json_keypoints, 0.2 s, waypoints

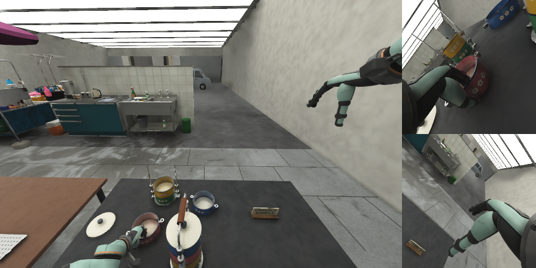R 471 -272 598, 21 2 -98, 97 9 21, 81, tips 13 -10 103, 18 89 104, 3 90 105. L 404 306 25, 17 0 -98, -98 -2 -17, 25, tips 13 -20 104, 20 -59 105, 5 -58 105. Base. Camera 102 10 696, 90 10 -43, 10 -99 0
{"right": {"points": [446.1, -273.6, 715.6, 422.1, -275.9, 587.7, 520.1, -267.2, 608.7], "thumb": [12.7, -10.4, 103.3], "index": [17.8, 89.0, 104.3], "middle": [3.4, 89.7, 105.3]}, "left": {"points": [383.3, 305.8, 143.0, 381.7, 305.5, 20.8, 426.4, 306.6, 28.7], "thumb": [12.9, -20.4, 104.5], "index": [19.7, -58.5, 105.3], "middle": [5.0, -58.3, 105.1]}, "base": [0.0, 0.0, 0.000]}

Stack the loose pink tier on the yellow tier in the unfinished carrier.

{"right": {"points": [446.0, -273.6, 715.6, 422.0, -275.9, 587.8, 520.0, -267.2, 608.8], "thumb": [12.6, -10.3, 103.3], "middle": [3.4, 89.6, 105.3]}, "left": {"points": [383.3, 305.9, 143.0, 385.7, 305.6, 21.6, 422.4, 306.5, 28.1], "thumb": [12.8, -23.7, 104.5], "index": [19.7, -53.5, 105.3], "middle": [5.0, -53.3, 105.1]}, "base": [0.0, 0.1, 0.000]}
